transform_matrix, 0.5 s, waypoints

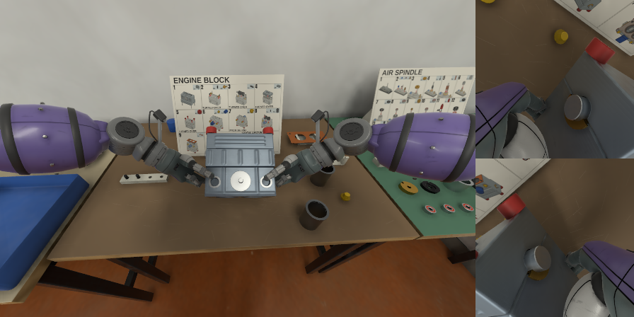R 448 -69 927, -38 92 -12, 38 3 -93, 74, tips 4 9 124, 22 102 124, 7 94 126, -10 42 56. L 447 65 927, -39 -91 -13, -37 3 93, 79, tips 9 -3 125, 22 -102 125, 6 -92 126, -10 -42 56. Base. Head 0 45. Camera 186 0 1261, 71 0 -71, 0 -100 0
right matrix: 0.844 0.378 -0.381 0.448 0.400 0.031 0.916 -0.069 0.358 -0.925 -0.125 0.927; gripper: 0.074; thumb: 0.004 0.009 0.124; index: 0.022 0.102 0.124; middle: 0.007 0.094 0.126; ring: -0.010 0.042 0.056
left matrix: 0.842 -0.374 -0.388 0.447 -0.407 0.030 -0.913 0.065 0.353 0.927 -0.127 0.927; gripper: 0.079; thumb: 0.009 -0.003 0.125; index: 0.022 -0.102 0.125; middle: 0.006 -0.092 0.126; ring: -0.010 -0.042 0.056
base: 0.000 0.000 0.000
head: 0.000 0.785

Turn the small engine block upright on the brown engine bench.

right matrix: 0.904 0.257 -0.342 0.444 0.353 0.001 0.936 -0.071 0.241 -0.966 -0.090 0.940; gripper: 0.059; thumb: 0.016 0.045 0.118; index: 0.022 0.077 0.127; middle: 0.006 0.074 0.123
left matrix: 0.903 -0.255 -0.346 0.444 -0.359 -0.002 -0.933 0.066 0.238 0.967 -0.093 0.939; gripper: 0.064; thumb: 0.017 -0.038 0.123; index: 0.023 -0.083 0.130; middle: 0.006 -0.073 0.123; ring: -0.010 -0.042 0.057
head: 0.000 0.783
